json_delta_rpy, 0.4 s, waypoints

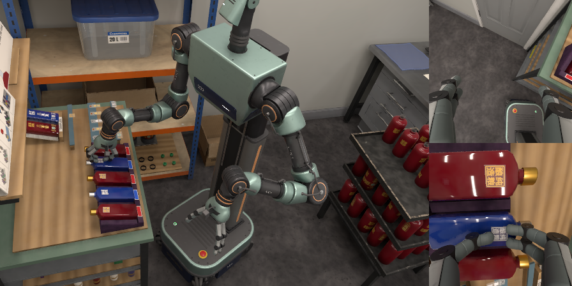R 472 -265 86, 25 -12 -96, 87 -41 28, 17, tips 0 -18 129, 12 16 131, -12 16 130. L 421 311 212, 43 0 -90, 0 -100 0, 126, tips 0 75 145, 12 -74 147, -12 -74 147. Base. Camera 961 738 1331, -54 -45 -71, -73 67 13

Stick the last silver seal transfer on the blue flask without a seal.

{"right": {"position": {"x": -1.2, "y": 0.4, "z": 0.2}, "rotation": {"roll": -0.2, "pitch": -0.4, "yaw": 0.5}, "grip": 0.12, "thumb": {"thumb_x": 0.0, "thumb_y": 1.8, "thumb_z": -1.0}, "index": {"index_x": 0.0, "index_y": -1.2, "index_z": -0.7}, "middle": {"middle_x": 0.0, "middle_y": -0.6, "middle_z": -0.3}}, "left": {"position": {"x": 0.1, "y": -0.2, "z": 0.0}}, "base": {"forward": 0.0, "left": -0.1, "turn_left": 0.0}}
